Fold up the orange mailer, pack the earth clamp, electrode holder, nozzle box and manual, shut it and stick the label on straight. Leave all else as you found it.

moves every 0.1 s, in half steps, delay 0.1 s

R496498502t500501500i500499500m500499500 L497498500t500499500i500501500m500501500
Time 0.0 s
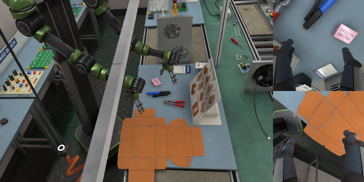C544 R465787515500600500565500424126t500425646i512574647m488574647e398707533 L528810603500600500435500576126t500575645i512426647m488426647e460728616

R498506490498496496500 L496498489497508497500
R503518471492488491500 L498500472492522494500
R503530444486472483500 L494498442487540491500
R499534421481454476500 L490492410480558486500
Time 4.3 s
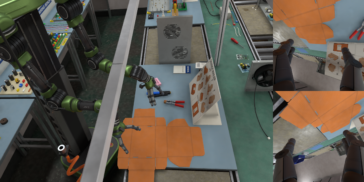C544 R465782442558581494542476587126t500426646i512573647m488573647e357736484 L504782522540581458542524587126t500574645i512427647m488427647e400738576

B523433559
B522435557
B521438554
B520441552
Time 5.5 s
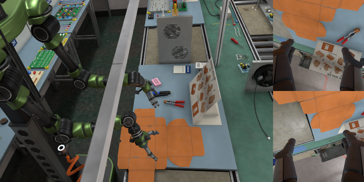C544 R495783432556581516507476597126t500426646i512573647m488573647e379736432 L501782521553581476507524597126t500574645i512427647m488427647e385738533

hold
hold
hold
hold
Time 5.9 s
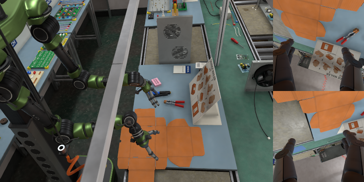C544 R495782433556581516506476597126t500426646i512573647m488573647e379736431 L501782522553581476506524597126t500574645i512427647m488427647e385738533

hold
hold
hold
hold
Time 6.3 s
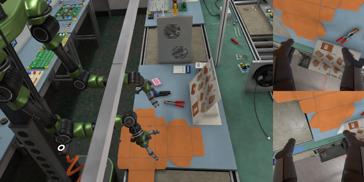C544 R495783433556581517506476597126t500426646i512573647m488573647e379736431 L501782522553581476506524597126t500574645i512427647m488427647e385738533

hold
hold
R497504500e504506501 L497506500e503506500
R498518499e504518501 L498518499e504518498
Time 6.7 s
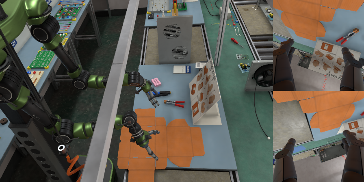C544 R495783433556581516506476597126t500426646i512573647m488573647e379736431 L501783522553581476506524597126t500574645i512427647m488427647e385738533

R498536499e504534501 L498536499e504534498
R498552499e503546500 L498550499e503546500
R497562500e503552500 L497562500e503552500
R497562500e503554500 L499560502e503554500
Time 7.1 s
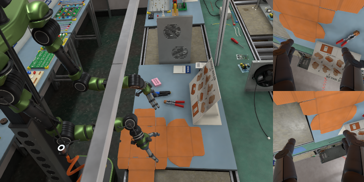C544 R495789433556581516506476597126t500426646i512573647m488573647e379741431 L501789522553581476506524597126t500574645i512427647m488427647e385742533

R497556500e503554500 L497556500e503554500
R497556500e504554501 L497554500e503554500
R497554500e504554501 L497554500e503554500
R497554500e504554501 L498554499e503554500
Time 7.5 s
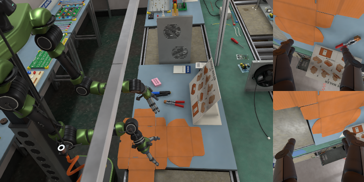C544 R495800433556581516506476597126t500426646i512573647m488573647e379752431 L501800522553581476506524597126t500574645i512427647m488427647e385753533

R500552500e504554501 L498552499e504554498
R500552500e504554501 L498552499e504554498
R498550499e504554501 L497550500e503554500
R497542500e503554500 L497542500e503554500
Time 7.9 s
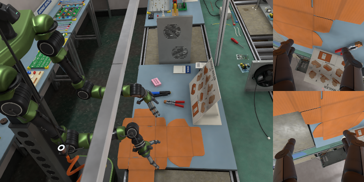C544 R495808433556581516506476597126t500426646i512573647m488573647e379758431 L501807522553581476506524597126t500574645i512427647m488427647e385760533

R497526500e503540500 L497526500e503540500
hold
hold
hold
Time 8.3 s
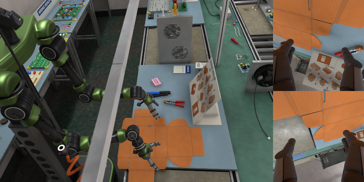C544 R495812433556581516506476597126t500426646i512573647m488573647e379766431 L501812522553581476506524597126t500574645i512427647m488427647e385767533

hold
R498522496 L500520497
R500544494 L498542493
R501562493 L498560490
R500568494 L498566490
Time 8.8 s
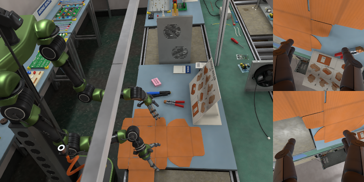C544 R495816433556581516506476597126t500426646i512573647m488573647e379766431 L501816521553581476506524597126t500574645i512427647m488427647e385767533

R498566496 L498564493
R497558497 L497558497
R494546498 L496546499
R490534499 L493536499
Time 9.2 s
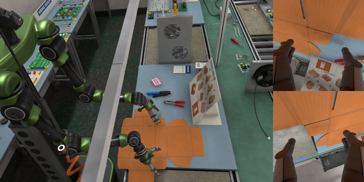C544 R496827432556581517506476597126t500426646i512573647m488573647e380765431 L501826520553581476506524597126t500574645i512427647m488427647e386767532

R479522500 L484522500
R469510502 L475512502
R458504506 L463508503
R451498511 L455508506
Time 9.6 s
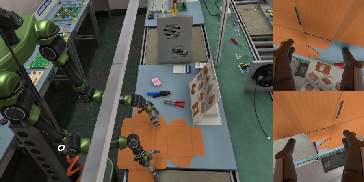C544 R492830432556581516506476597126t500426646i512573647m488573647e377767431 L499829520554581477507523597126t500574645i512427647m488427647e383768533

R439500519500502500500 L445506516499502502500
R432498524500504500500 L437506525
R430498527500506500500 L432506531497504503500
R435498526 L436506529
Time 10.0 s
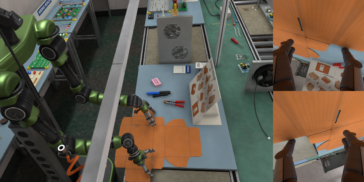C544 R483830435556581516508476597126t500426646i512573647m488573647e367769431 L492829522554581476509522597126t500573646i512427647m488427647e374770535

R455500519 L452506522
R474500509
Rt500499500
Lt500502499
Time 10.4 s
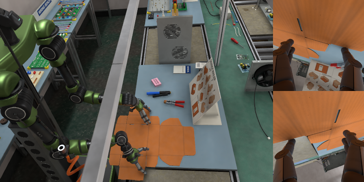C544 R476830437556581515509476597126t500426646i512573647m488573647e362770430 L485829525553581475510523597126t500573646i512427647m488427647e369771536

Lt500503499
hold
R499490502t500508500i500492500m500492500 L495500503
R502474501t500511500i500488500m500488500 L495488503t500504499
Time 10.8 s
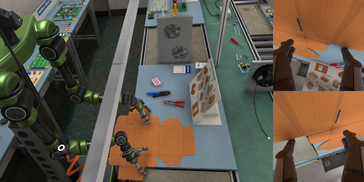C544 R476830437556581515509476597126t500425646i512573647m488573647e362770430 L485829525553581476510522597126t500573646i512427647m488427647e369771536

R511464499509498505500t500511500 L496480502
R521466494521494513500t500510499i500490499m500490499 L495474496497500503500t500503499
R533472486537486521500t500510499i500489499m500489499 L485478484500502506500t500499500
R544474479553478530500t500511500i500489500m500489500 L468486467504502511500
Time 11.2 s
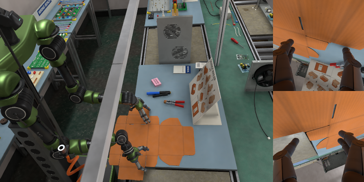C544 R477826438554582519509472596105t500438646i512560647m488560647e364770430 L484827526552582475509524597126t500577645i512427647m488427647e369771536

R553472474568468529500t500512500i500488500m500488500 L443494446509504518500t500498500
R557470470576462522500t500512500i500487500m500487500 L419500426510506525500t500499500
R557470470580462511500t500512500i500488500m500488500 L401502410514506530500
R554470470582464496500t500503500i500498500m500498500 L389502402518506531500
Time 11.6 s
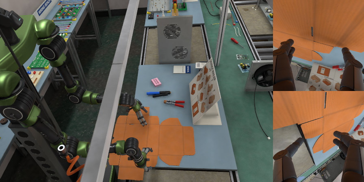C544 R486822435533575558500439579073t500453646i512544646m488544646e384764423 L475826517543588478509520597126t500574645i512427647m488427647e366771535

R549470473581472482500t500513498i500490499m500490499 L384500399521506531500
R545470475580482471500t500502500i500498500m500498500 L383500397524506531500
R535474480571492466500t500512498i500490499m500490499 L392500405522506527500
R527478484558502468500t500498501i500501501m500501501 L407500418520504523500
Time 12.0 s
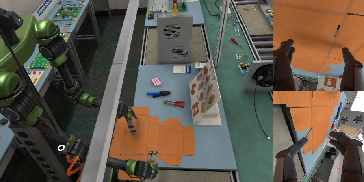C544 R493818432526543586486413548057t500463645i512537646m488537646e396757414 L459826502528595486510512599126t500574645i512427647m488427647e365771534

R516484490541506477500 L428504439515502516500
L453510460509502511500
R503494500i500502500m500502500 L471518478
L487524491
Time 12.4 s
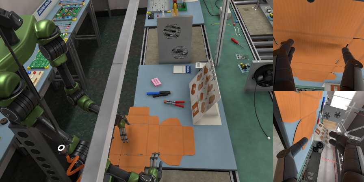C544 R497814429531514594473406523058t500461646i512537647m488537647e403751408 L446827491519598496510503599126t500574645i512427647m488427647e366771531

L494528498500500503500
L497526500
L499524502
L500522500
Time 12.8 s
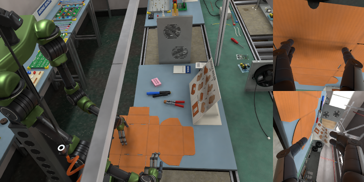C544 R498814429531513594473406522060t500461646i512538647m488538647e403750407 L444832490517599496511502599126t500574645i512427647m488427647e367771530

R498506506498502499500 L499518502
R497524513496504499500
R497540521494506498500
R501546524491508498500 Lt500498501
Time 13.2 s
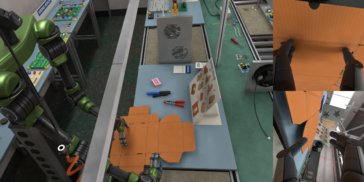C544 R497816430532514594472407523060t500461646i512538647m488538647e403751408 L444834490517598497511501599126t500575645i512427647m488427646e368770530

R501542524
R499532523496506499500
R499520526
R499510528 Lt500497501
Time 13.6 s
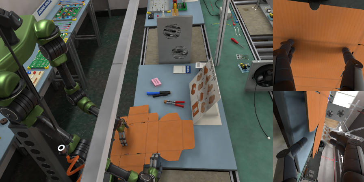C544 R498823434536516592472408527060t500461646i512538647m488538647e404750410 L444834490517598497511501599126t500575645i512427646m488426646e368771530

R501504535500498500500
R502500547503496500500 Lt500497502m500501501
R503498555504494501500
R502500565506494502500 Lt500497502
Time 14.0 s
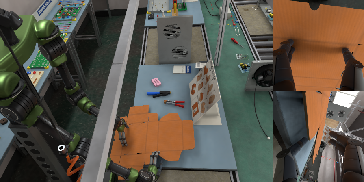C544 R498824439535516592472408527059t500461646i512538647m488538647e405750412 L444834490517598497511501599126t500575645i512427646m488426647e368770530

R500502574506494502500
R498504577507494504500 Lm500501500
R493508570509494502500 L500500503t500496502
R491506550 L500490503t500495501
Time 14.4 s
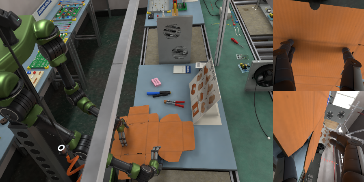C544 R500823448533517593472408527059t500462646i512538647m488538647e408748416 L444834490517598497511501599126t500576645i512427646m488427647e368770530

Rt500498499 L503480503497500497500t500495501
L506474502497500495500
Rt500497499 L516474503494500482500t500499500m500499500
L531482503493498465500t500503499
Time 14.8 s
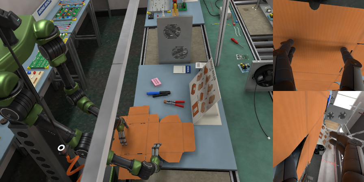C544 R501824451533519593472408529058t500463645i512538647m488538647e408748417 L444831490519598496511502599126t500571647i512427646m488428647e367771531

R482504518t500496500 L547490503490498447500
Rt500495500 L561496505489498433500t500503499
L567496505487498426500
Rt500495499 L566498506486496427500
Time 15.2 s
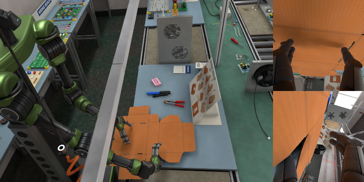C544 R501824451533520592473408529059t500462646i512538647m488538647e408749417 L452829490547588492510503599126t500573646i512427646m488427647e361771535

Rt500495499 L556500503488498437500
L541506501489498454500
L526514501493500471500
Rt500495499 L514524502
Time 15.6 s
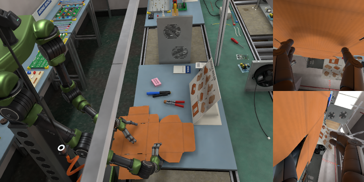C544 R501824451534520592473408529059t500462645i512538647m488538647e408749417 L461828490571569488510506599126t500574645i512427646m488427647e359771538

L509532502
L506534502
Rt500494500 L504530501
L503524503
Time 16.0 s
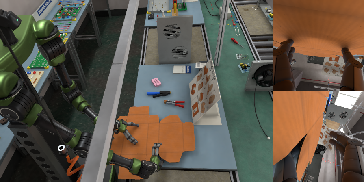C544 R501823451534520592473408529060t500460645i512538647m488538647e408749417 L462832490576563487511507599126t500574645i512427646m488427647e359771537

hold
Rt500498499
Rt500499499 Lt500499501
hold
R483504517t500500499
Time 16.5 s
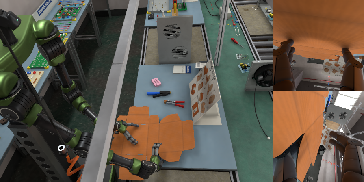C544 R501823451533519592472408529063t500458646i512538647m488538647e408748417 L462832490577563488511506599126t500575645i512427647m488427647e359771537

R480492517518492500500
R474476518523486501500t500501499
R466454515527476499500 Lt500498501
R460434510524470497500t500505500
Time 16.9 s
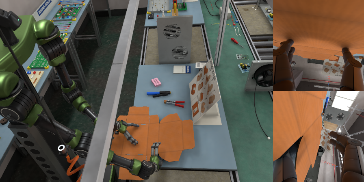C544 R499822453529515595471407524066t500455645i512538647m488538647e408749417 L463832490577563488510506599126t500575645i512426646m488427647e359771537

R458426503518470491500t500507500 Li500501501
R451436503512474489500t500509500
R442444506506478484500t500509500 Lt500497501i500502501
R433452508501484477500t500509500
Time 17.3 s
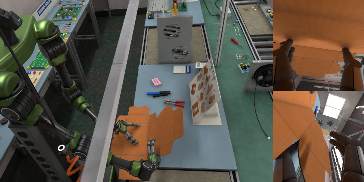C544 R491810453513505599463407510063t500457645i512538647m488538647e401754416 L463832490577563488510506599126t500575645i512426646m488427647e359771537

R421460509494488466500t500509500 Li500502501
R412470511492492457500 Lt500496501i500503501
R407482513490494450500t500508500
R407496513490498444500t500507499
